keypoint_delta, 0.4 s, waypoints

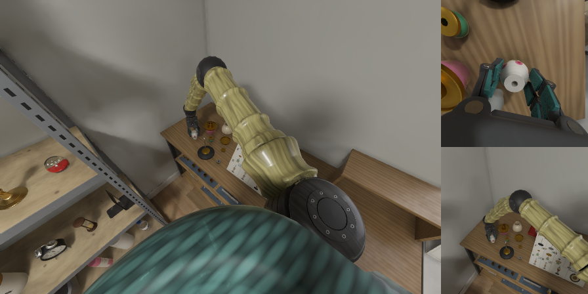R -209 821 840, -1 100 0, -99 0 -16, 53. Base. Head -39 50. Camera 878, 0 76 65, 100 0 0

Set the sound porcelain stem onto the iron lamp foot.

R501478498493499500508500502 B500500500 E500500
